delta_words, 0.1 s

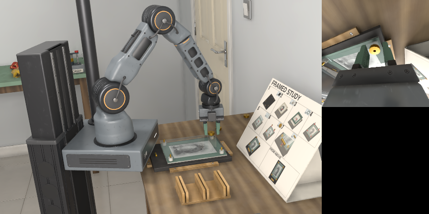R 155 654 1540, 0 100 0, 100 0 -3, 36. Base. Camera 711, -3 33 94, 100 8 0

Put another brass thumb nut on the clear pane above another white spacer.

R right 10 up 18 away 3 ccw 5 open 10 B500500500
